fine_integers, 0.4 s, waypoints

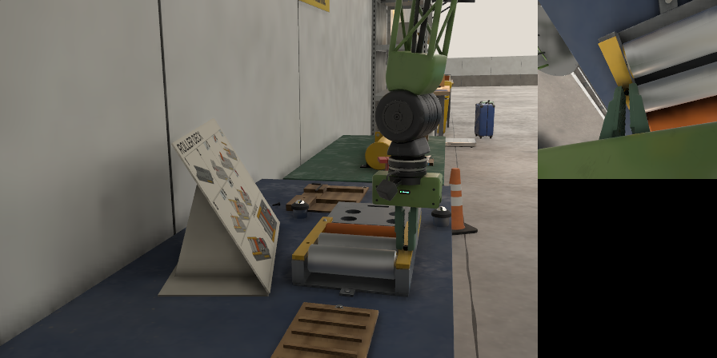R 619 88 54, 0 0 -100, 92 38 0, 9. Base. Camera 130 893 384, 70 -68 -21, -70 -71 -3
61884,8800,5412,-17412,-26105,52,861,0,0,0

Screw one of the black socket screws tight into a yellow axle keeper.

61944,8758,5434,-24892,-19071,35,607,-14,17,-4
